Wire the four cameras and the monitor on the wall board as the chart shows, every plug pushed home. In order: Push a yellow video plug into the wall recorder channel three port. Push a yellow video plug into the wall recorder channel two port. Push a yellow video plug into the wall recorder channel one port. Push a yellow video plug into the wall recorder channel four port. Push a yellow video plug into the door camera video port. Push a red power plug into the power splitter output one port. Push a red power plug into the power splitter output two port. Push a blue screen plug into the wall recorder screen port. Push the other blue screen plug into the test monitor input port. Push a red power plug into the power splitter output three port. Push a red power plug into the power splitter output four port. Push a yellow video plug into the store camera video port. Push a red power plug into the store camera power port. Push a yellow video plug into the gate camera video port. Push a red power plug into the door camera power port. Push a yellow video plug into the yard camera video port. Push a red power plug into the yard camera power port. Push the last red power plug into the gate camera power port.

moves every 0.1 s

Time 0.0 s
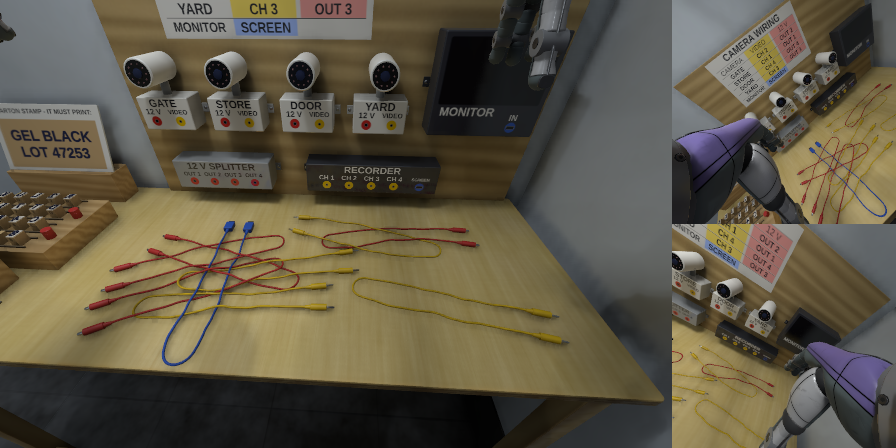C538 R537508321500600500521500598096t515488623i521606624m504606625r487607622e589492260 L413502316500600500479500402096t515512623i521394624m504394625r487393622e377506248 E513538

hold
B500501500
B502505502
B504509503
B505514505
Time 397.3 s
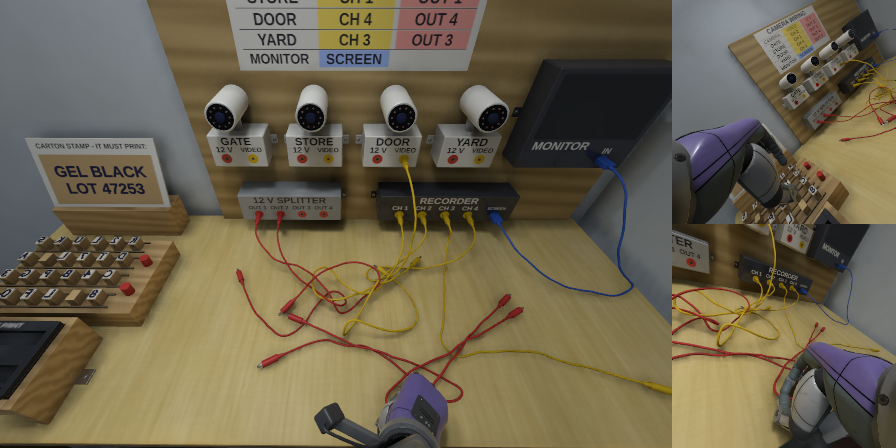C543 R519624282485598515570500571000t518537607i519550609m507545563r490543556e551604201 L382572300513593535466538414017t515476624i516431625m506457574r490460566e381554194 E500543

hold
hold
hold
Rt500504498i501496497m500500501r500500501
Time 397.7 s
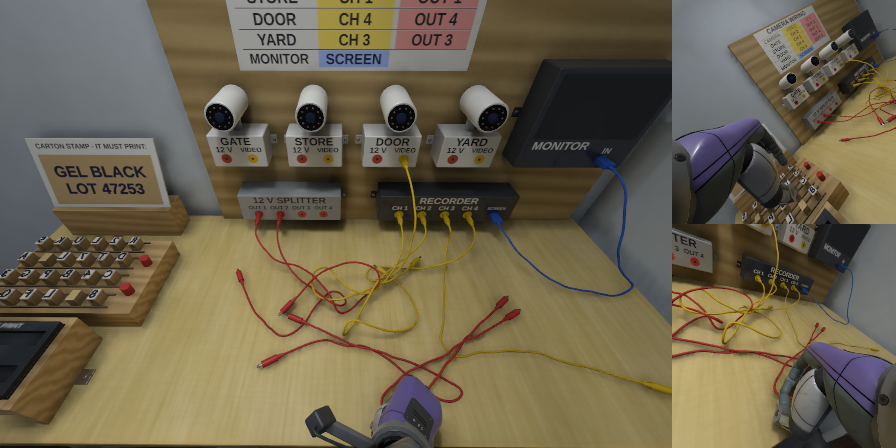C543 R517624281485598515570500571000t518537607i519550609m507545563r490543556e550604200 L382572299513593535466538414017t515476624i516431625m506457574r490460566e381554194 E500543

Rt498492504i498510503m500500502r500499504
Rt496481506i496526506m500499506r500499505
Rt497474507i496532506m499499511r500497507
Rt497481503m499498508r500498507
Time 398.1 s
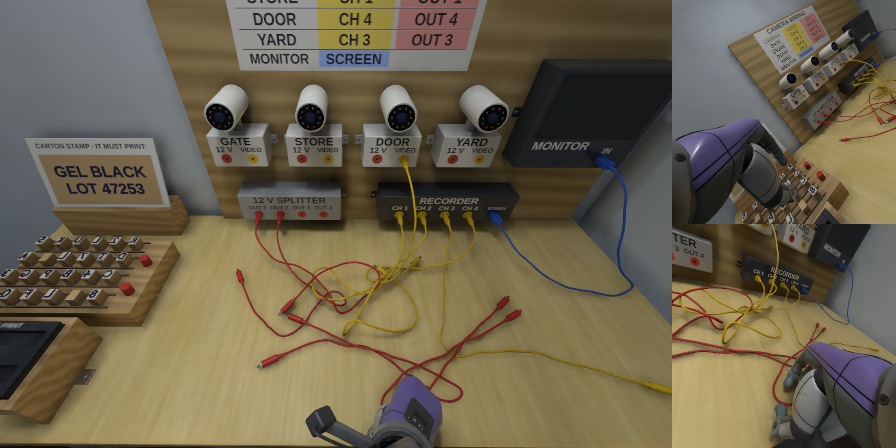C543 R517624281485598515570500571022t515521613i516573614m507544569r490541561e550604200 L382572299514593535466538414017t515476624i516431625m506457574r490460566e381554194 E500543

Rt499490501m500500505r500499505
Rt500497499m500500502
hold
hold
hold
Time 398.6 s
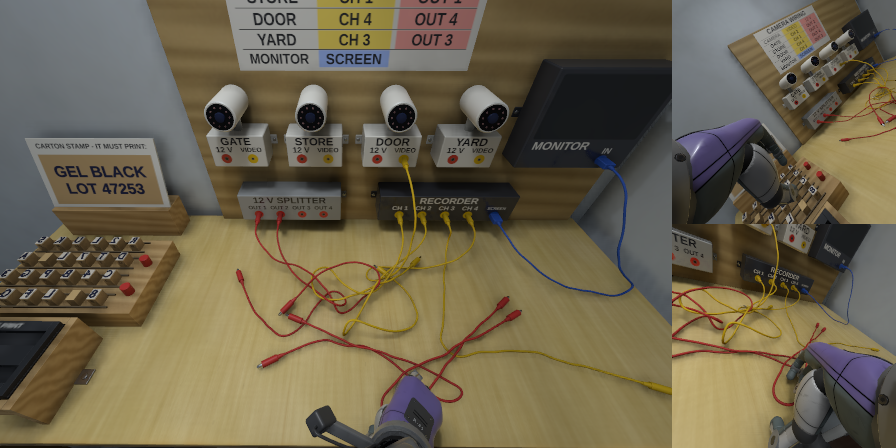C543 R517624281485598515570500571037t515511613i515583615m506543574r490540566e550604200 L382572299514593535466538414017t515476624i516431625m506457574r490460566e381554194 E500543

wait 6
R503499503
R509496507
R511489508
R509481505
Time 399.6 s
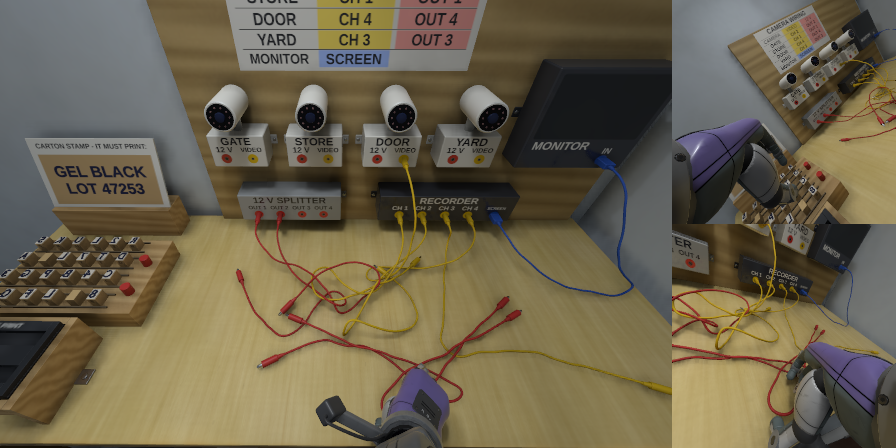C543 R520622284485598515570500571037t515511613i515583615m506543575r490540566e550605202 L382572299513593535466538414017t515476624i516431625m506457574r490460566e381554194 E500543

R505479502
R502486501
hold
hold
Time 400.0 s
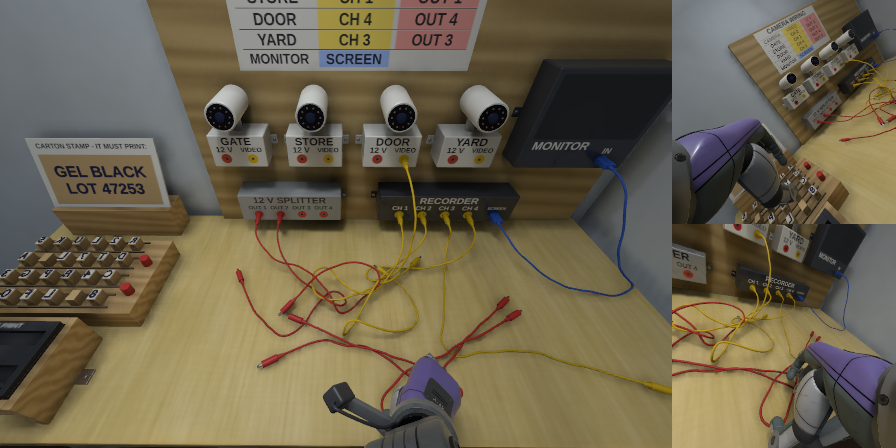C543 R521616284485598515570500571037t515511613i515583615m506543575r490540566e548606205 L382572300514593535466538414017t515476624i516431625m506457574r490460566e381554194 E500543

hold
R492499508501497501500t501505494i501495493e499502510
R482497518502494503500e495504518
R472496529504490506500t501505495i501496494e489505526
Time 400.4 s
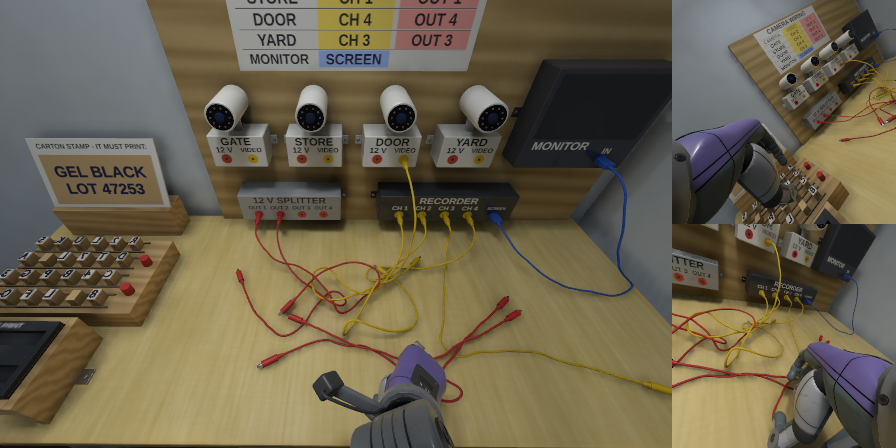C543 R515615290481597516566501576030t516516608i516578608m506543575r490540566e547607209 L382572300513593535466538414017t515476624i516431625m506457574r490460566e381554194 E500543

R465495537505488507500t501504498i500496499e487505531
R461494541505486508500t501505499i500495500e487503535
R459493543506485509500t500505499i500495500e500501546
R460494542506486509500i501495500e515498554
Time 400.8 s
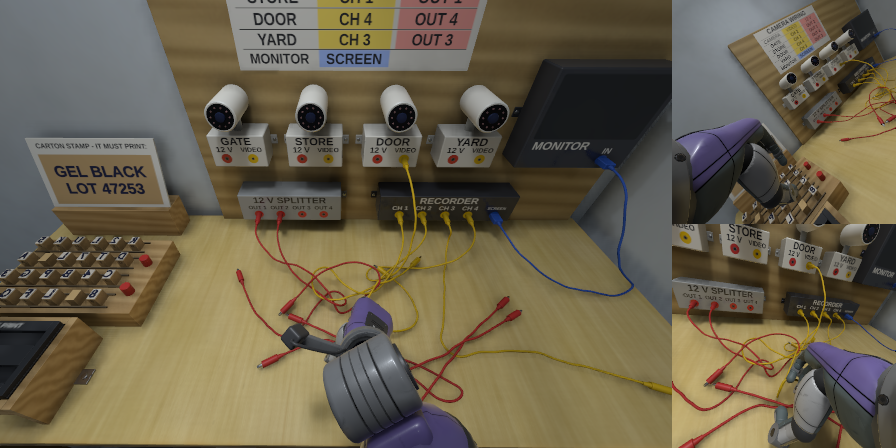C543 R497612308466592518548501588022t516521606i516573608m506543575r490540566e543608226 L382572299513593535466538414017t515476624i516431625m506457574r490460566e381554194 E500543

R465497538505488508500t501502500i501495500e520494553
R478505524503492505500t501502500i501495500e521494534
R491513510502496503500i500495500e521496516
R498512502t500503500i500495500e516497507
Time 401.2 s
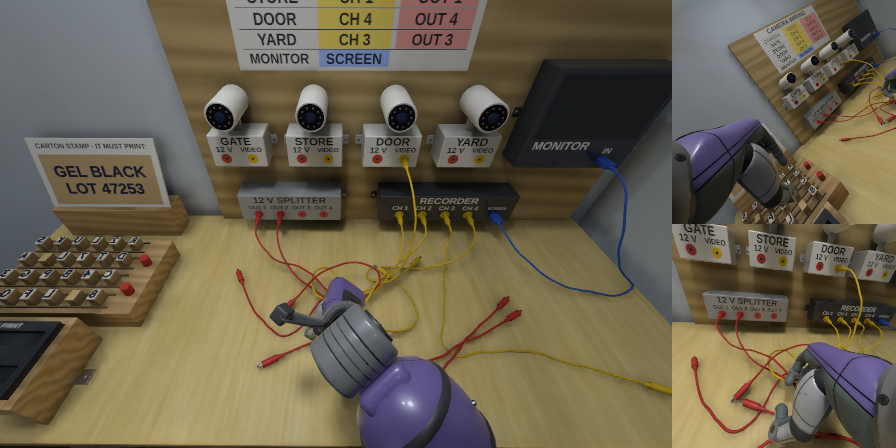C543 R489615316459589517539500592016t517524606i517567608m506543575r490540566e551606241 L382572299513593535466538414017t515476624i516431625m506457574r490460566e381554194 E500543

R499506501t500503500i500495500e510498505
Rt500504500i500495500e505498503
Rt501504500i501495500
Rt501504500i501495500
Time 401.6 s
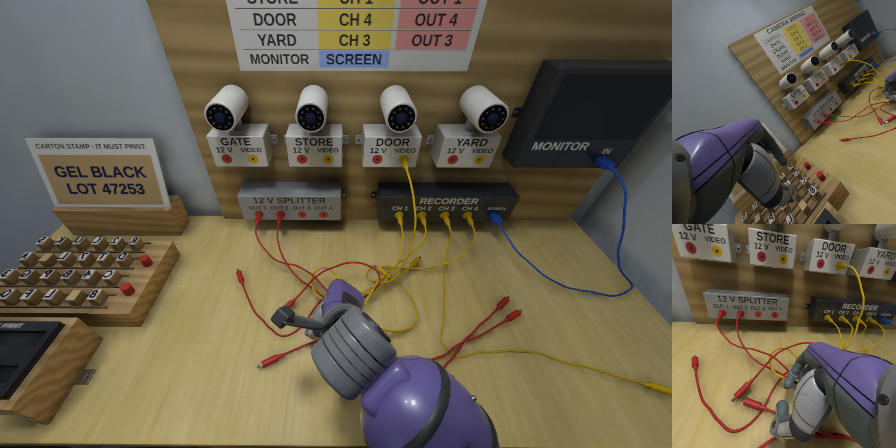C543 R488616317458589518539500592009t517528606i518561608m506543574r490540566e554605243 L382572300514593535466538414017t515476624i516431625m506457574r490460566e381554194 E500543

Rt501504500i501495500
Rt500504500i500496500
Rt500504500
Rt500504500
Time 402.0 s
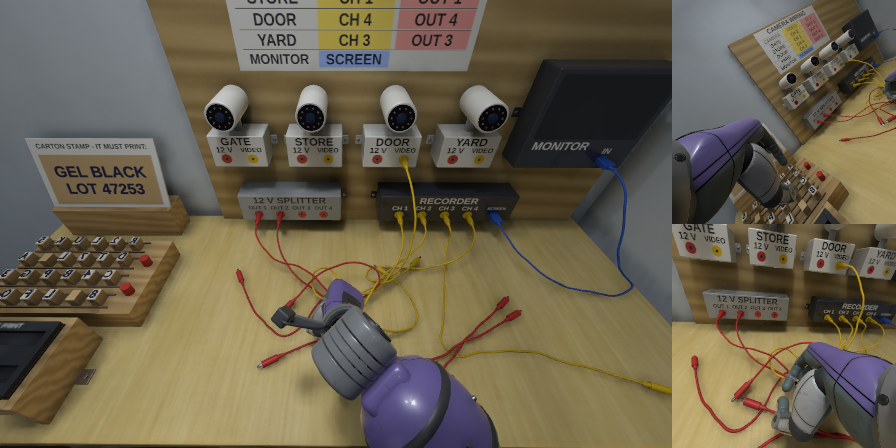C543 R488616317458589518539500592002t518533606i518557608m506543574r490540566e554605243 L382572300514593535466538414017t515476624i516431625m506457574r490460566e381554194 E500543

Rt500504500
Rt500504500
R499501500t500499499i501498499
R495505502t500503498i501495498m500500498r500500499e502499507
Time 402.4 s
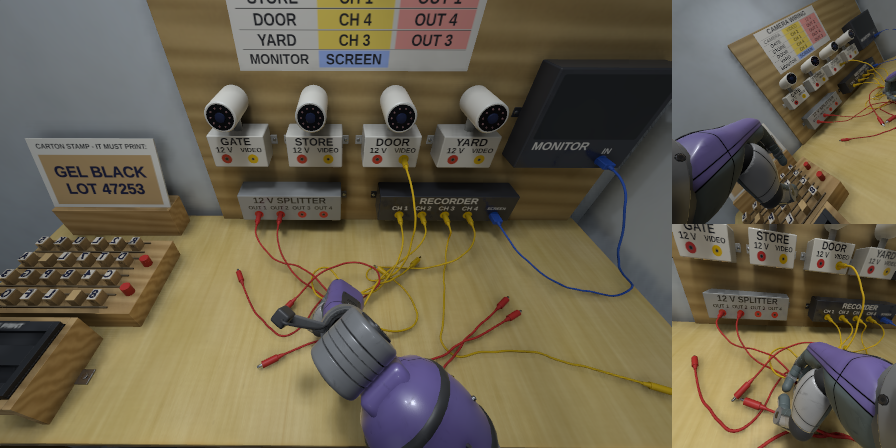C543 R488616317458589518539500592000t518536606i519557608m506543574r490540566e554605243 L382572300513593535466538414017t515476624i516431625m506457574r490460566e381554194 E500543

R490510504t499500500i500499500m500501500r500500501e503497512
R487512506t500504498i500497498m500500499r500500499e498498510
R486513506t500501501i500503501m500500501r500500501
R487512505i500502501
